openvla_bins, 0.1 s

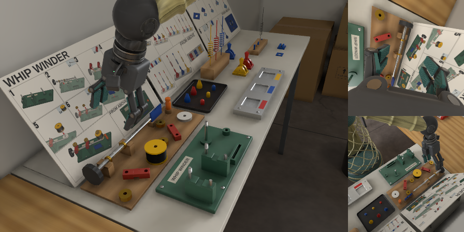R -132 -13 687, -29 72 63, -83 -51 21, 84. Camera 537, -5 -84 -55

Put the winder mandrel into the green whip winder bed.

127 138 136 128 128 128 191
